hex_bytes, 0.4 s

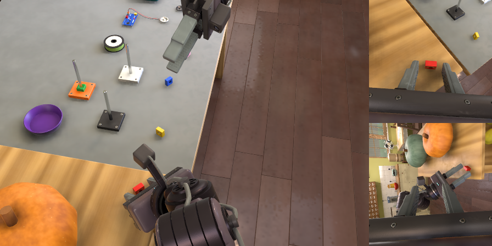R -19 429 489, -47 44 -76, 6 88 47, 40. L -80 635 369, -44 71 55, 78 0 63, 40. Camera 1626, 0 77 64, 100 0 0

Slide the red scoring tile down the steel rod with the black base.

800800800800800800A3E803804839800800800DF9
